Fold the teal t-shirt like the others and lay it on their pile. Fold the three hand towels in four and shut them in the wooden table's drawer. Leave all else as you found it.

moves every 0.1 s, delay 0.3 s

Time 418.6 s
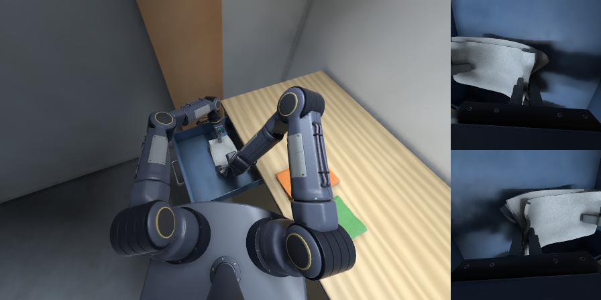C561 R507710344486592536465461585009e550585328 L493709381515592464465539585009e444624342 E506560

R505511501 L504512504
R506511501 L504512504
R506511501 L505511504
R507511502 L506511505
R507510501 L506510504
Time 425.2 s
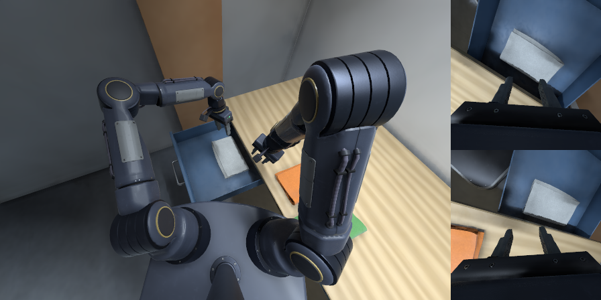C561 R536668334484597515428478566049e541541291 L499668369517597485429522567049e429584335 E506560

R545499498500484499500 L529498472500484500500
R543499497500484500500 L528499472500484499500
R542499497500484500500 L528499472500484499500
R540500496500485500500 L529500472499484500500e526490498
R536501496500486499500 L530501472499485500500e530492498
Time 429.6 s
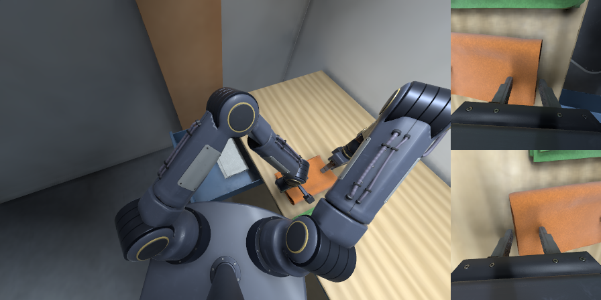C561 R616684325479597492409478464049e591563304 L568685306521597509410522464049e503571311 E506560

R499502499 L500502499
R498502499 L500502500
R498502499 L500502500
R498502499 L500502500
R499502499 L500502499
R499502499 L499503499
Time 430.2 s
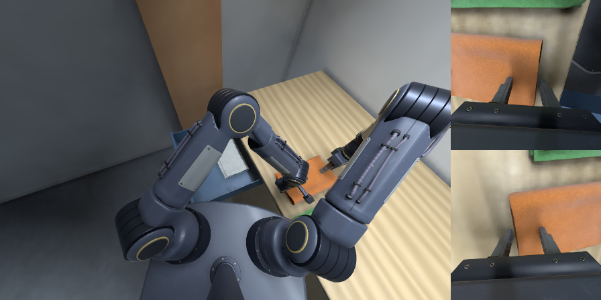C561 R616686325479597492409478464049e591564304 L568686306521597509410522464049e503571311 E506560

R498502499 L499503499
R498502499 L500503499
R498502499 L500502500
R498502499 L499502500
R499502499500500500493 L499501500500500500493
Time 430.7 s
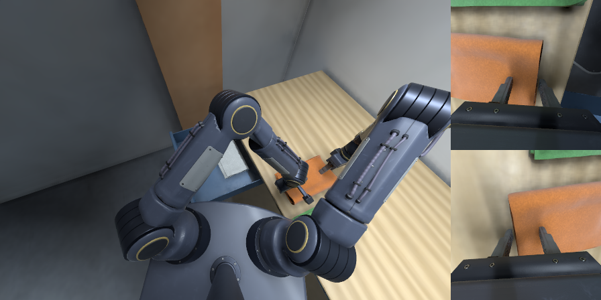C561 R616687325479597492409478464049e592565304 L569687306521597509410523464049e504572311 E506560

L499501499
L499501499
R498501499500500500504 L499502500
R498501499500500500505
L498502499
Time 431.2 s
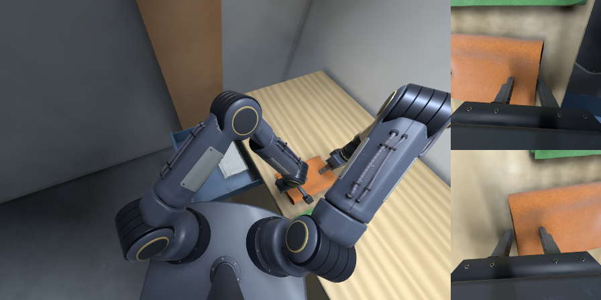C561 R616688325479597492409478464049e592565305 L569688306521597509410523464043e505573311 E506560

R499502499500500500493 L499502500500500500494
R498502499500500501500 L501502500501500499500
R498501499499500502493 L501502500501499498493
R496501498499500503500 L502502500501500497500
R497501498499500502492 L500502500501500498493
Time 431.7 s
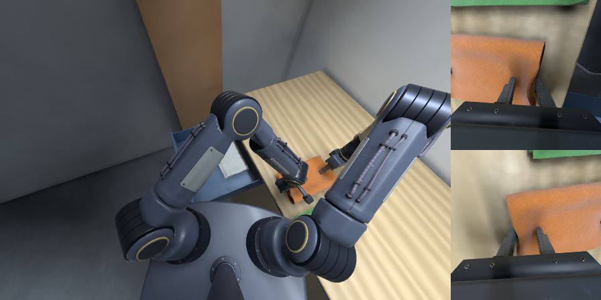C561 R615688325478597491410476464037e592566305 L570688307522597509410524464037e505573311 E506560

R497501498499500502500 L501502501501500498500
R498500499499500502493 L500502500501500498492
R497501498499500502500 L501501500501500497500
R497501498500500502490 L500502500501500498490
R496501498499500502500 L501502500501500498500
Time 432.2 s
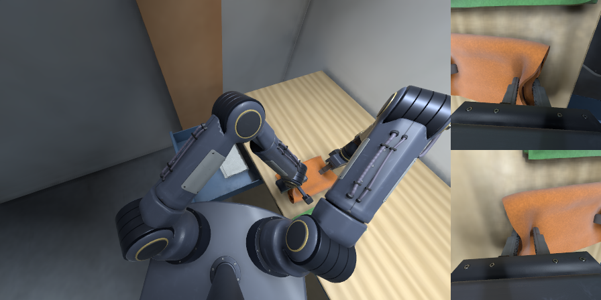C561 R613688324472595489411470465022e594567305 L572688307527595511411530464022e506572309 E506560

R497501499499500502491 L500503500501500498491
R497501498499500503492 L501502501501500497491
R496501498499500503493 L501502501502500497492
R496501497499500503493 L502501501502500498492
R496500497499500502493 L502501500501500498492
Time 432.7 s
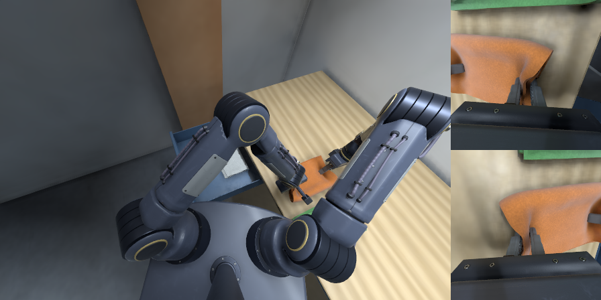C561 R612688324468594487413466465015e595568305 L573688308532594513413535465016e507570306 E506560

R497501498
hold
hold
hold
hold
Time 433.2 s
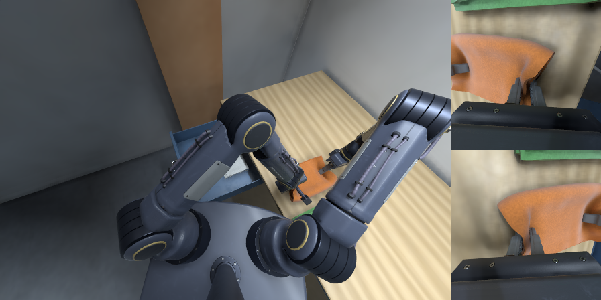C561 R611687323464592486414462466013e595569305 L574687308536592515415539465015e509568301 E506560

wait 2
R497495499 L500495500
R496488499499500501500 L499488501
R492480500 L495480504500501500500
R488474502500502501500 L490475508500503500500
R484474503500505501500 L485474511500506500500
R482477503499508500500 L481477513500509500500
R479480503500510500500 L478480515500510500500
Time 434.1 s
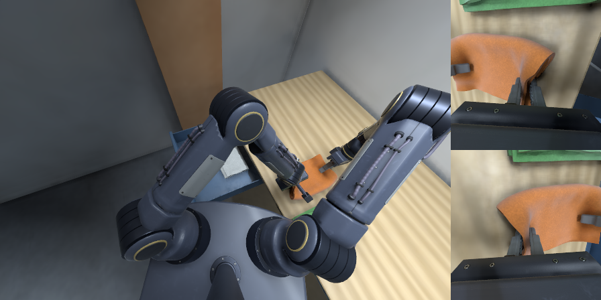C561 R609681323464592486414461467013e593565303 L572681310536592515414539466015e505565303 E506560

R476483504500510500500 L474484517500510500500
R473487504500510501500 L473488517500510500500
R472491504500511500500 L472491518500510500500
R471494504500511500500 L472495517500511500500e458511526
R469497504500511500500 L470497518500512500500
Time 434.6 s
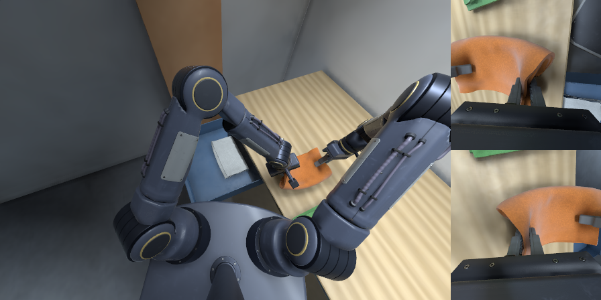C561 R598671326462592491410461480012e587555298 L562671318538592509410539481014e486561316 E506560

R469498504500511500500e486493500 L470499519500511500500
R468498504500512500500 L470499519500511500500
R469498504500512500500 L471499518500511500500
R469498504500511500500 L470499519500512500500
R470498504500511500500 L470499519500512500500
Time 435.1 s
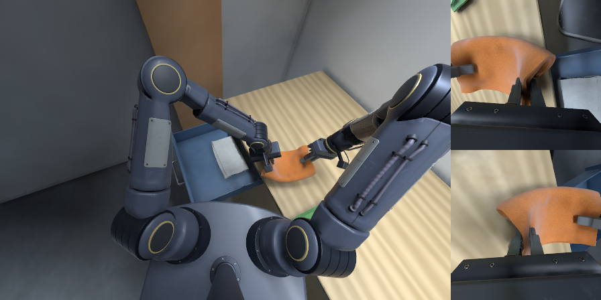C561 R583669328461592499408461498012e581549295 L547669328539592501408539499014e464566328 E506560

R468498505500512500500 L469499519500511500500
R469498505500511500500 L471499518500511500500e465519505
R469498504500511500500 L471499518500512500500e467520504
R469499503500511500500 L470499518500512500500e470516501
R469499503500511500500 L471499518501511500500e474515500
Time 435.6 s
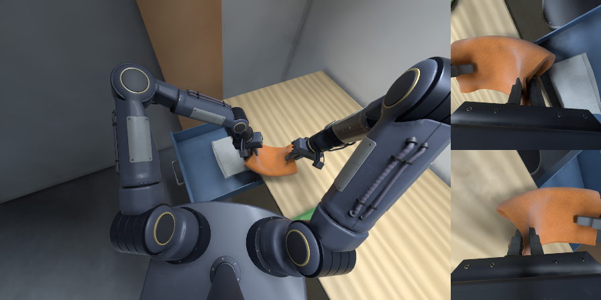C561 R566668331461592507410461518012e575545293 L531668339538592492410539518014e444574334 E506560

R468499503500512500500 L472500517501511500500
R468500503500512500500 L473501515500511501500
R467502501500511500500 L474501513500511500500
R466502500500511501500 L475502512500512500500
R465502500500512501500 L474503511500512500500
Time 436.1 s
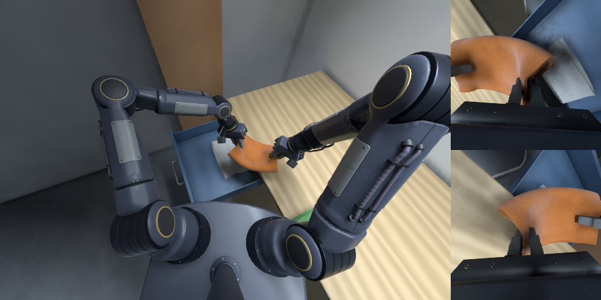C561 R550668334464592515415461536012e568543293 L516668349536592485415539536013e428582334 E506560

R465502499500512500500 L475503510500512501500
R465503499500512500500e482502506 L475503510500512500500
R466503499500511500500e484503507 L476503510500511500500
R465503500500511500500 L474503511501511500500
R466502500500512500500 L476503511501512500500e492511499
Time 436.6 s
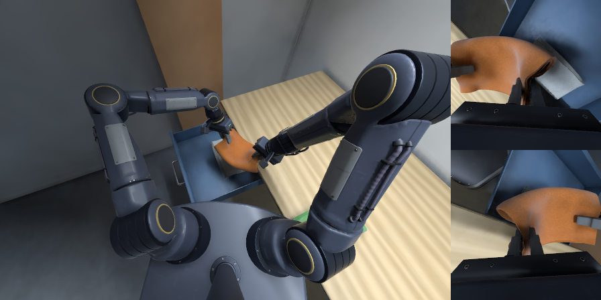C561 R533669335467592522424461552012e561543294 L504670355532592478424539552013e420588333 E506560

R466502500500512501500e501511515 L475503511500512501500e494512500
R465503499500511501500e501514518 L475503511500512501500
R466503500500511501500e491513516 L476503511500511500500
R466503499500512500500e480511512 L476503510500511500500
R466503499500512500500 L476504510500512500500
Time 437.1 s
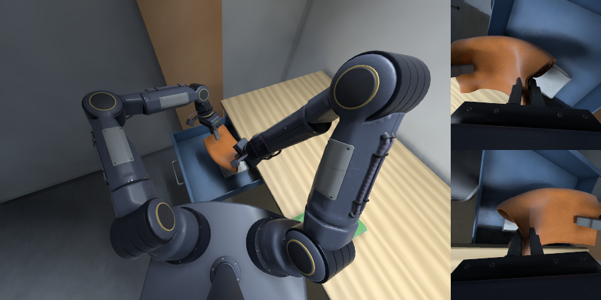C561 R514671335473592528436461566012e556546299 L490671361527592472437539567013e415593333 E506560

R467505499500511500500 L476506509500512500500
R470510498500510501500 L479510508501510501500
R474514497500509501500 L481514506501509501500
R478519497500507500500 L485520502500508500500
R481525497500506500500 L488525501500506500500
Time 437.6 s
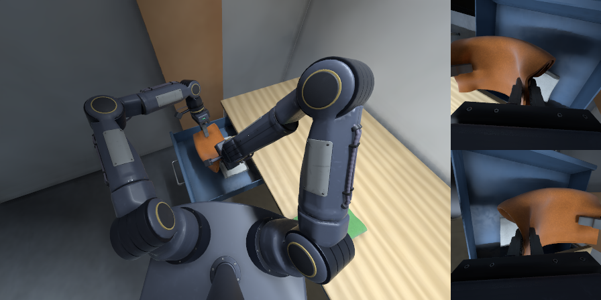C561 R496674335479592532451462578012e546551306 L477674368521592466452540578013e414597333 E506560

R483529496501506500500 L490529500501505500500
R486531495500506501500 L491530499501505500500e499522502
R490530496500504501500 L493531498500504500500
R493533497 L495533499
R495533498 L497533499
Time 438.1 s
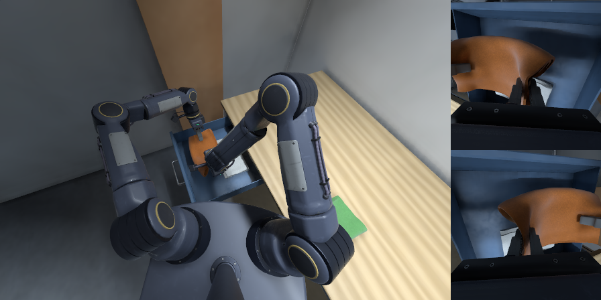C561 R484686334484592535462461584012e531563313 L469686370516592464462539584012e414604334 E506560

R498532498 L498532498
R499526498 L499526498
R500518498 L500518499
R500508498 L501508499501501500500
R501502499 L501502499
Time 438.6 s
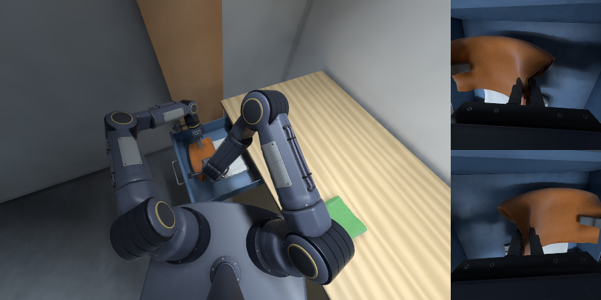C561 R480705333485592536465461585012e524580320 L466706369515592463465540585012e415615335 E506560

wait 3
R501499499500501500500
R502499499 L501498499
hold
hold
R501500499
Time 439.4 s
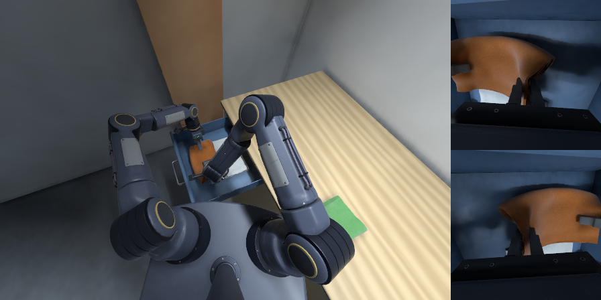C561 R480709333485592536465461585012e523585322 L466709369515592464466539586012e416618335 E506560

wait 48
R500501499 L500501499
R498504498 L498504499
R497508498 L496507498
R495511498 L494509498
R495512498 L494511498
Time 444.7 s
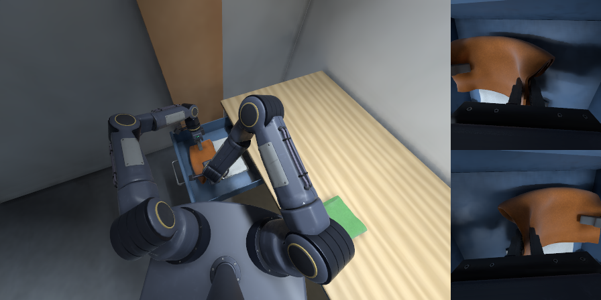C561 R480709333485592536466461585012e523585322 L466710369515592464466539586012e416618335 E506560

R495512498 L494512498
R495511498 L494511499e500512499
R496512497 L494511500
R496512497 L495511500
R497511497 L495511500
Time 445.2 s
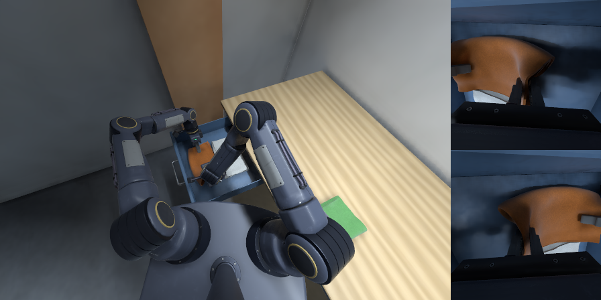C561 R477715333485592536465461585012e520591323 L463715369515592464466539585012e415621334 E506560

R498509498 L496509500
R499506499 L498506500
R500502499
hold
hold
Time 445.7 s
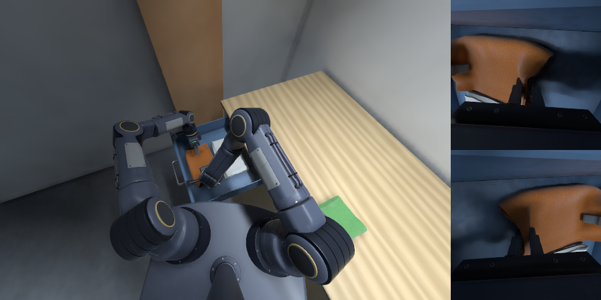C561 R475722332485592536465461585012e518598323 L460721369515592464466539585012e415626334 E506560

R501496498501500499526 L500496500500500501526
R501493497 L500493501
L500494500500500500500
hold
hold
hold
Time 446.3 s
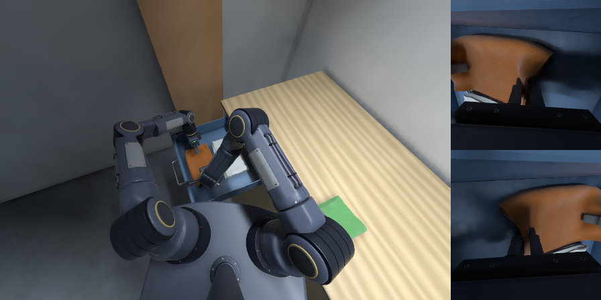C561 R475721331486592537465461585018e517597323 L460721370514592464465539585012e416626334 E506560

hold
hold
R501492497499501500500 L500493501
R503485495498501500511 L500485503502500501511
R505476492497500499500 L500476505504500501500
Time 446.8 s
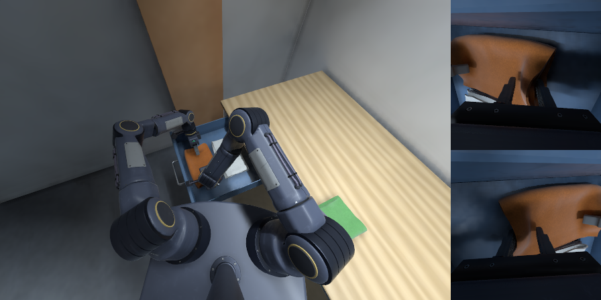C561 R475720331486592536465461585038e517597323 L459720370514592464465539585038e415626334 E506560

R507469491496499499500 L500469506505500502500e493478499
R508465492495499499500 L501465505504499502500e493476498
R510466495495499498500 L503466503504499502500e493477498
R510466496496498498500 L504465502504498502500
R511465497496498498500e519468490 L504464502504498502500
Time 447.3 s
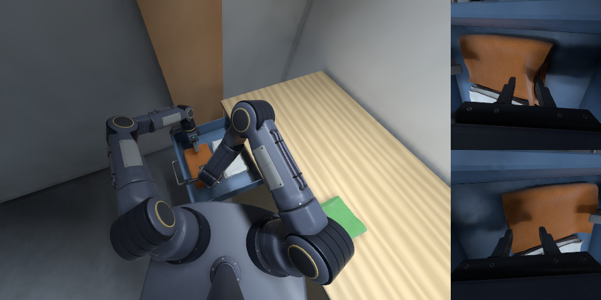C561 R476713329487593533465464587049e519587321 L459713371513594467465535587038e413618333 E506560

R514467498496497498500 L507466501503497501500
R517468499497496498500 L509468500502496501500
R520471500498495499500 L510470499502495501500
R522472501499494499500 L511471498501494501500
R523472502499494499500 L511471498501494500500
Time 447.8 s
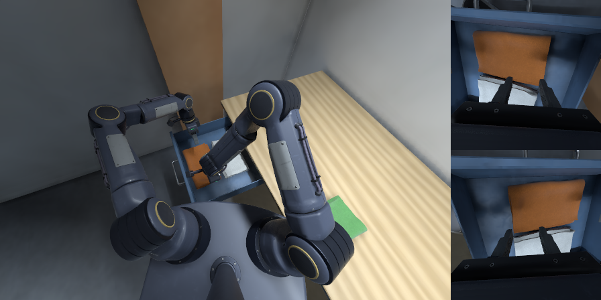C561 R482694327489596525462472588049e528568315 L461694374511596475461527588049e410604332 E506560

R523472502499494499500 L511471498501494500500
R523472501499493500500 L511471499501494501500e502485497
R522473501499494500500 L512472498501494501500e503487498
R518478501499495499500 L509478498500495500500
R513485500 L506484498500497500500
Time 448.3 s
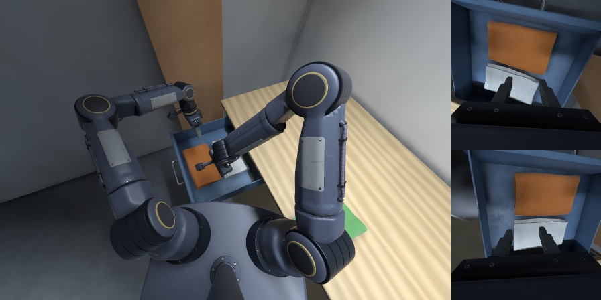C561 R492678328488597521452476584049e546556311 L466679373512597479452524584049e411593330 E506560

R506493500500498500500 L503492499500498500500
R502497499500499500500
hold
hold
hold
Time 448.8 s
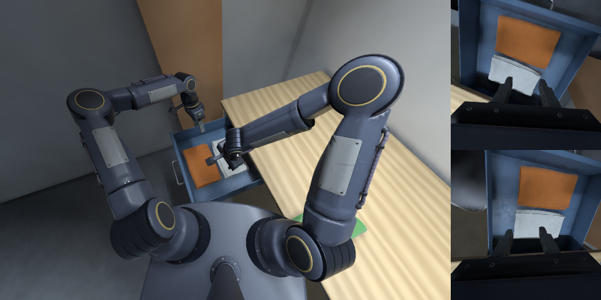C561 R501667329487597519445477580049e560552306 L470667373513597481444523580049e411588329 E506560

L501499499 B500500496
B499500489
B499500481
B498499473
B497499465
B497499458
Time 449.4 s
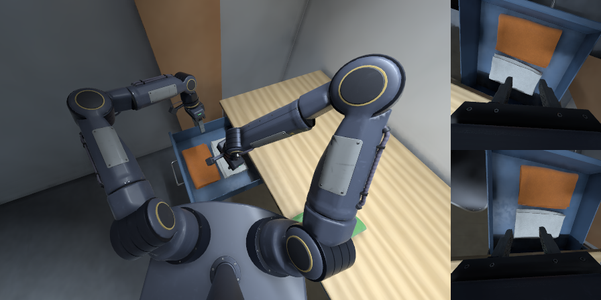C561 R501667328487597519444477580049e560552306 L470667373513597481444523580049e412588329 E506560

B497499451
B496499444
B495499438
B495499433
B495499429
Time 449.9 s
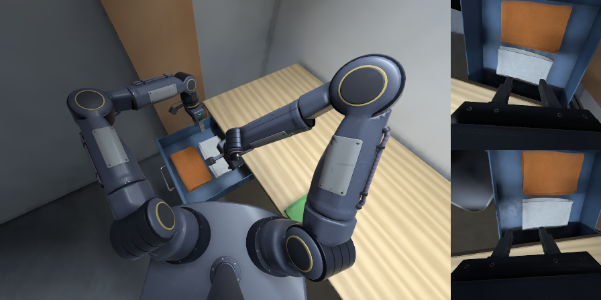C561 R501667328487597519444477580049e560552306 L470667373513597481444523580049e412588329 E506560

B495499423
B495499420
B494499418
B494499417
B494499416
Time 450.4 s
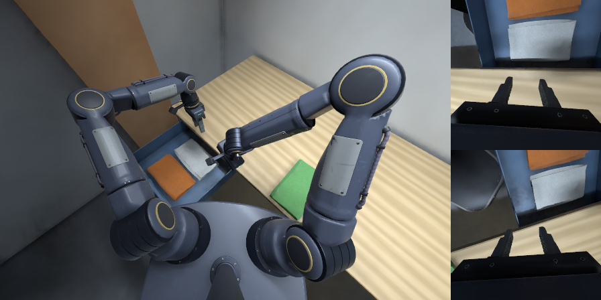C561 R501667328487597519444477580049e560552306 L470667373513597481444523580049e412588329 E506560

B494499418
B494499416
B494498418
B494498421
B495499424
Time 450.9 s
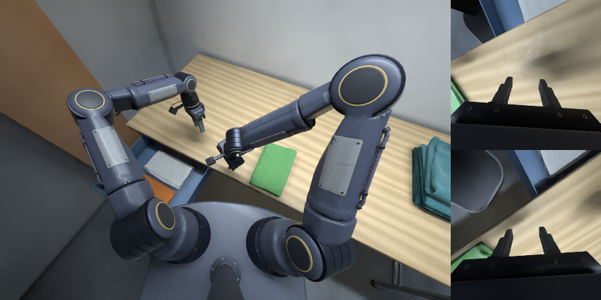C561 R501667328487597519444477580049e560552306 L470667373513597481444523580049e412588329 E506560

B495499426
B495499433
B495499438
B496499442
B497499447
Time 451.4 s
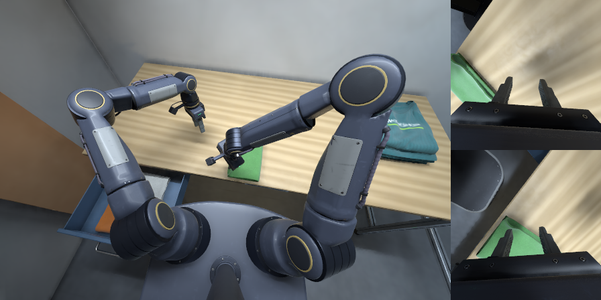C561 R501667328487597519444477580049e560552306 L470667373513597481444523580049e412588329 E506560

B497500456
B497500463
B498499469
B499499478
B499500486
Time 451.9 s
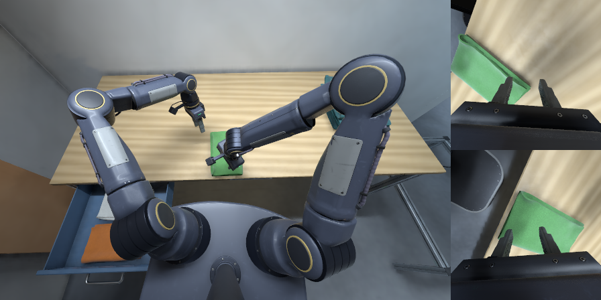C561 R501667328487597519444477580049e560552306 L470667373513597481444523580049e411588329 E506560

hold
hold
hold
hold
R500500499500503500500 L504500500500503500500
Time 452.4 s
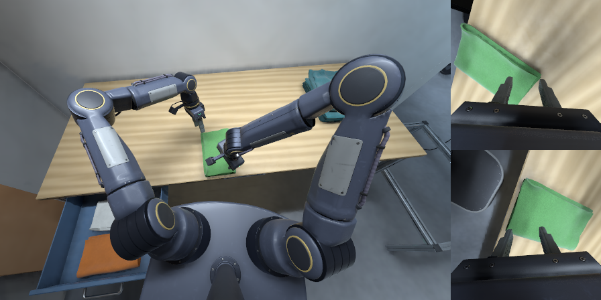C561 R501667328487597519444477580049e560552306 L470667373513597481444523580049e411588329 E506560

R499502498500506500500 L508501501500506500500
R497503497500509500500 L514503503500509500500
R496504497500511500500 L517504504500511500500
R496505497500513500500 L519504505501513500500
R496505496500514500500 L519504505501514500500
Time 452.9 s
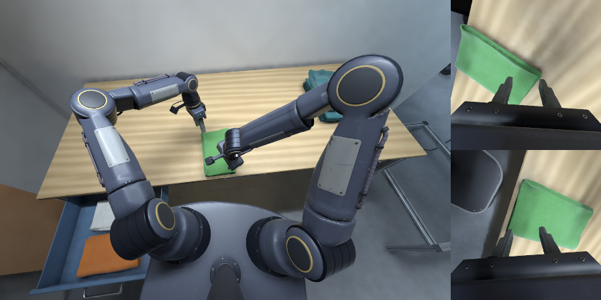C561 R501668328488597519448477582049e559552306 L472668373512597480448523582049e413589330 E506560

R495505496501514500500 L519505505500514500500
R496505497501513500500 L518505505500513500500
R496505496500513500500 L519505505501513500500
R496504496500513500500 L519504505501513500500
R497503497500510500500 L515502503501510501500
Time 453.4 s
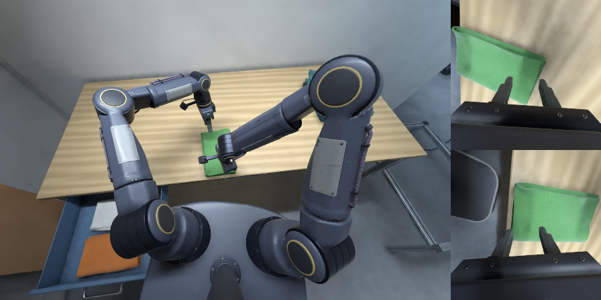C561 R498670327493597522469477592049e550551306 L481670376508597478469523592049e423593336 E506560

R498502498500507500500 L511502501500507500500
R499501499 L505500501500504500500
R500500499500501500500 L502500500
hold
hold
